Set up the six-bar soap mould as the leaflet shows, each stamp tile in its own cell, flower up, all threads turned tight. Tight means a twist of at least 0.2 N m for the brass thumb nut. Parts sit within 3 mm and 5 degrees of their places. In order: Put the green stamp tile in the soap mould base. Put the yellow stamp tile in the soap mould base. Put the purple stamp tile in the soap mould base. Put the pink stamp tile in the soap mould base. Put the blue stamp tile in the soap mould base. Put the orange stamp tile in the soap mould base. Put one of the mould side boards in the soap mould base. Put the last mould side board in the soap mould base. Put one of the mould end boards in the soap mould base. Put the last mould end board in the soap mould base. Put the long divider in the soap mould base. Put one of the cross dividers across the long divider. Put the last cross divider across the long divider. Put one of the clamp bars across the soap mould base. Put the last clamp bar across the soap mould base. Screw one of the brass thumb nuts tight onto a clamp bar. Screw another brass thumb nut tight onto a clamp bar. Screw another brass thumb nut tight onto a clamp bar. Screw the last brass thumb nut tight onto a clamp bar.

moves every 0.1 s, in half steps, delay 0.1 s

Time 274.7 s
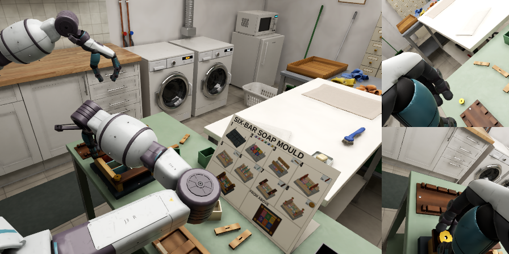C531 R410657460499600500480500598015t517538652i534571655m509575654e511626372 L412599515500600500412500452031t521468653i534417655m509417654e289590475

R504500500500540498500
R504500500500528498500
R502500500500520498500
R502500500498516500500t512526492m499486494e491484511
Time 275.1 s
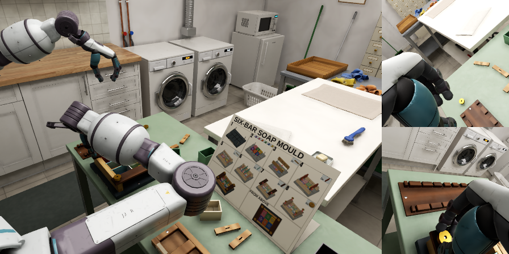C531 R410657460499600500508500600015t516538652i534571655m508575654e508623377 L413599516500600500412500452031t521468653i534417655m509417654e289590475

R502500500498516500500
R502500500500516498500t514526492
R500500500500496500500
Rt515526491i497485494m500488494
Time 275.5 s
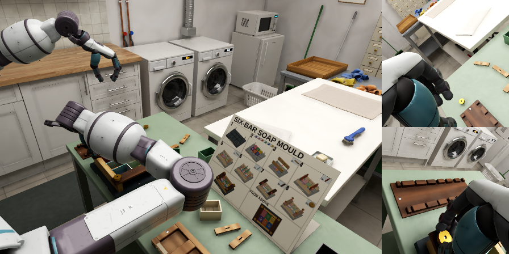C531 R410657460499600500513500599014t516537652i534571655m508574654e507622378 L412599516500600500412500453031t521468653i534417655m509417654e289590475

hold
hold
hold
R498498500t510519495i497489496m500492496 L507518508500490500500
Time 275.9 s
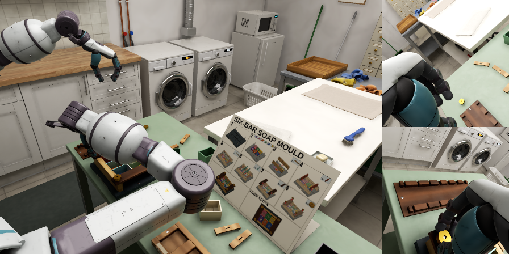C531 R411657460499600500511500599014t518537652i535571655m508573654e507622378 L413599515500600500412500453031t521468653i534417655m509417654e289590475

Rt503505499i499497499m500497499 L517538517500480500500
Rt500499500i500501500m500499500 L530562526500468500500
R498498500m500500499 L538578535500458500500e529504510
Rt501500500i500501500m500500499 L545592541500450500500e537502510
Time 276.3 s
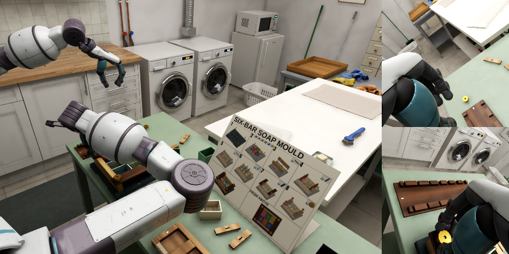C531 R410657460499600500511500599018t516535653i536572655m508575654e507622378 L418611521500600499425499434031t521468653i534417655m509417654e293591477

R500496500t501500500i500501500m500501500 L549598543502446500500
R502482498t501497500i500503500m500503500 L549602545502444500500
R508468495t503494500i499510500m500507500 L551604547502444500500e577514517
R535464482t503495500i498511499m500507500 L551602545502444500500e585516516
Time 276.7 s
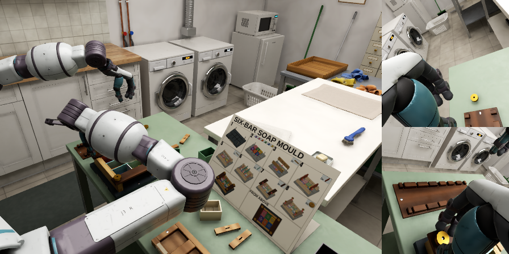C531 R411653459499600500512500599024t518533653i536576655m508578654e508620377 L429633531500600498459498409031t521468653i534417655m509417654e306594480

R566466466t503499500i498507499 L551602543502444500500e591522514
R589476454t502502501i499502500e554496409 L549594541504448500500e594524508
R602490448m501500500e557504393 L544584535504454502500e590522504
R604496447e555512385 L532562526502464502500
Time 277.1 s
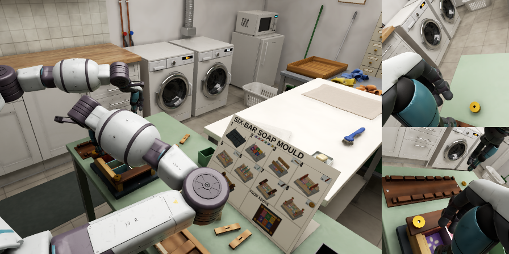C531 R429648450499600500512500599031t521532653i534583655m509583654e518619359 L439653540500600499496499400031t521468653i534417655m509417654e326598482

R604496445e546512385 L521544519502476500500
R604494447e540510380 L509520511502488500500
R602494446e532506380
R602496446
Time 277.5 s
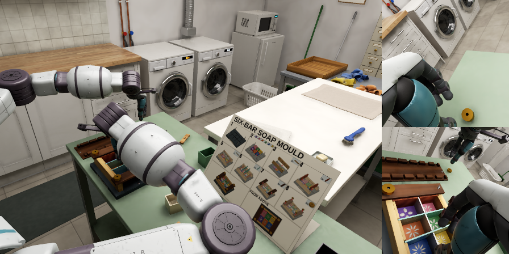C531 R449647440499600500511500599030t521532654i534583655m509583654e526621339 L442659543500600499508499400031t521468653i534417655m509417654e333601482

R602496448498500498500
R595498452 L500502500
R585496459
R562498468e503498428
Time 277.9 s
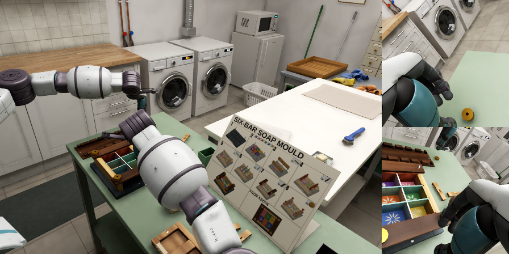C531 R470646428499600500511500599030t521532654i534583655m509583654e530624314 L442659543500600499507499400031t521468653i534417655m509417654e333601482

R541498479
R521498489
hold
hold
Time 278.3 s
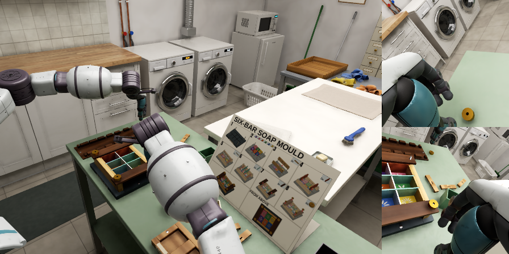C531 R478646424500600500511500599030t521532654i534583655m509583654e530624303 L442659543500600499507499400031t521468653i534417655m509417654e333601482

hold
L508518503
L518538503
L524556504
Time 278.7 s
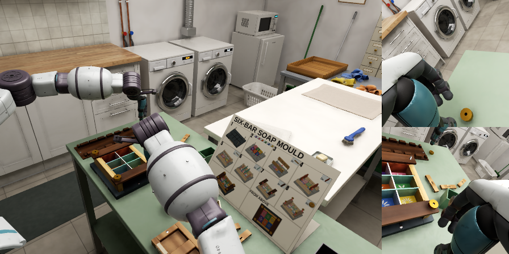C531 R478646424500600500511500599030t521532654i534583655m509583654e530624303 L443662543500600499507499400031t521468653i534417655m509417654e333601482

L524564504t500499500i500502500m500501500e524526502
L516556501t500496500i500505500m500504500
L504538500
L498518500t500496500i500505500m500504500
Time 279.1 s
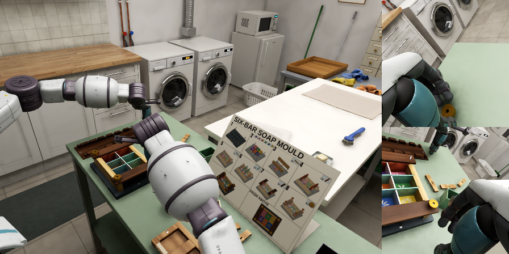C531 R478646424500600500511500599030t521532654i534583655m509583654e530624303 L447674543499600499507499400026t521466653i534420655m509419654e339607483

Lt500497500i500505500m500504500
Lt500497500i500505500m500504500
Lt500502500i499501500m500505500
Lt500497499i499502499m500500499
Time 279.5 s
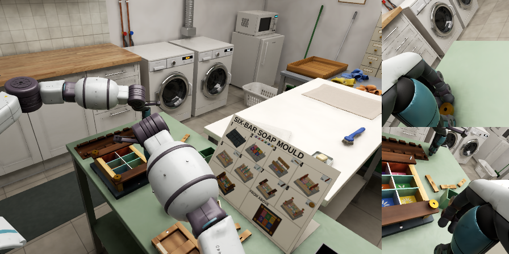C531 R478646424500600500511500599030t521532654i534583655m509583654e530624303 L447675543500600499507499400020t521464653i534424655m509423655e338609483

Lt501492498i499503499m500501499
Lt501488497i499505498m500502498
Lt501492498i499504499m500502499
L500498498m500503499
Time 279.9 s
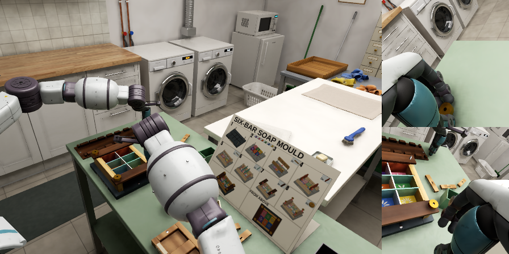C531 R478646424500600500511500599030t521532654i534583655m509583654e530624303 L447675543500600499507499400019t521462653i534424655m509423654e338609483

L499486490
L496474476
L491462449e480474499
L487458423e474468498
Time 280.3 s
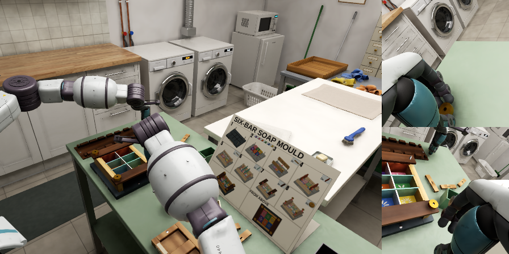C531 R478646424500600500511500599030t521532654i534583655m509583654e530624303 L446672539500600499508499400019t521462652i533424655m509423654e337607483

L484454403t501492499i500505499m499504499e470466496
L483454395t501491498i499506498e470468496
L483452393t501490498m499505498e478468495
L483454393m500505498e482466493
